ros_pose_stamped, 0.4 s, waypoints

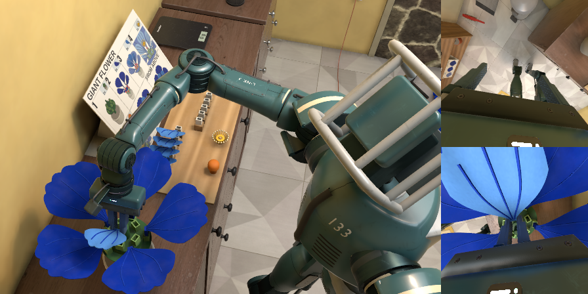R 526 -140 248, 11 23 -97, 90 -43 0, 11. L 407 235 298, 0 0 -100, 0 -100 0, 110. Base. Camera 467 447 1242, -17 -61 -78, -98 21 5
right_pose: {position: {x: 0.5258, y: -0.1396, z: 0.2483}, orientation: {x: -0.839, y: -0.530, z: -0.107, w: 0.067}}
right_gripper: {position: 0.0112}
left_pose: {position: {x: 0.4072, y: 0.2349, z: 0.2975}, orientation: {x: 1.000, y: 0.000, z: 0.001, w: 0.000}}
left_gripper: {position: 0.1100}
base: {forward: 0.0000, left: 0.0000, turn_left: 0.000}

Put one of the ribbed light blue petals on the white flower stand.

right_pose: {position: {x: 0.5253, y: -0.1392, z: 0.2380}, orientation: {x: -0.836, y: -0.534, z: -0.108, w: 0.070}}
right_gripper: {position: 0.0088}
left_pose: {position: {x: 0.4071, y: 0.2348, z: 0.2976}, orientation: {x: 1.000, y: 0.000, z: 0.001, w: 0.000}}
base: {forward: -0.0001, left: 0.0001, turn_left: 0.000}
